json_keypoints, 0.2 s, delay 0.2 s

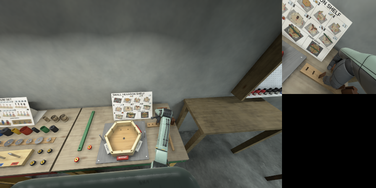R 228 583 110, 0 -7 -100, 2 100 -7, 14, tips 19 33 149, 20 79 151, 8 53 89, -13 48 79. Base. Head 86 42. Camera 36 84 902, 5 74 -67, 100 -7 0
{"arm": {"points": [227.9, 591.4, 229.5, 227.7, 566.6, 110.9, 228.5, 600.0, 108.6], "thumb": [19.5, 33.4, 148.7], "index": [20.4, 79.2, 150.6], "middle": [8.0, 52.8, 89.3], "ring": [-13.3, 48.4, 79.5]}, "base": [0.0, 0.0, 0.000], "head": [1.501, 0.733]}

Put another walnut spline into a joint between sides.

{"arm": {"points": [229.8, 592.4, 205.1, 229.1, 572.0, 86.2, 229.5, 596.4, 84.5], "thumb": [19.5, 38.4, 148.7], "index": [21.5, 70.3, 150.7], "middle": [7.9, 52.7, 89.4], "ring": [-13.3, 48.4, 79.6]}, "base": [0.1, 0.0, 0.000], "head": [1.500, 0.733]}
